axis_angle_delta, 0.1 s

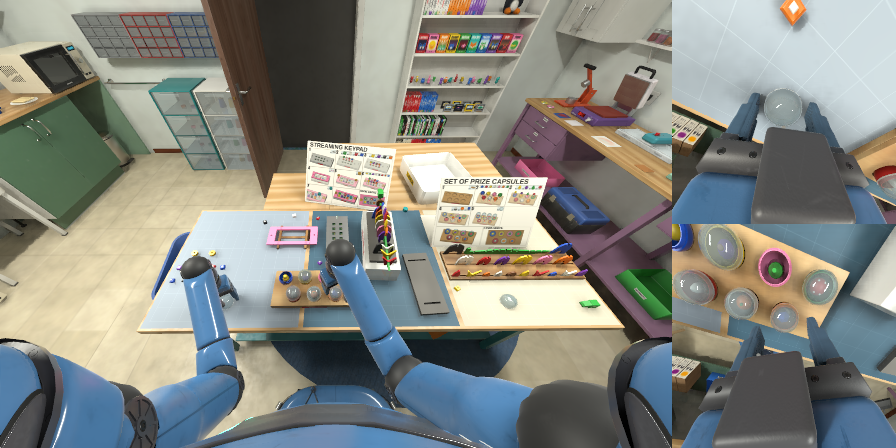R 454 1 927, 10 6 -99, 50 -86 0, 63. L 437 401 835, -1 0 -100, 46 -89 0, 66. Base. Head 0 49. Camera 109 0 1630, 66 0 -75, 0 -100 0

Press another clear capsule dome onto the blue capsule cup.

left position: 0.0 0.0 0.0; rotation: 0.46 -0.88 -0.14 0.1; gripper: 4.4
base: 0.0 0.0 0.0
head: -0.2 0.0
